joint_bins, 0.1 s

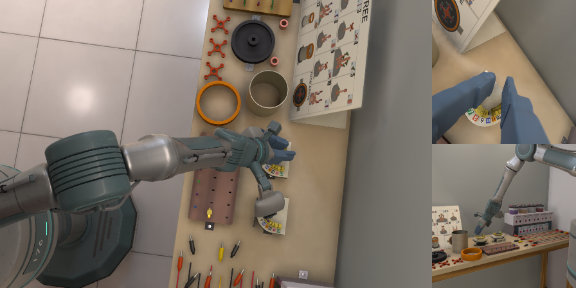R joints -25 62 88 44 -13 120, 735 292 91, 64 13 -76, 52 -80 30, 15. Torso joints 380. Base. Camera 559 135 1301, 0 13 -99, 99 13 1

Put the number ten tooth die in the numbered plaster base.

131 127 127 119 138 122 44 128 128 128 128
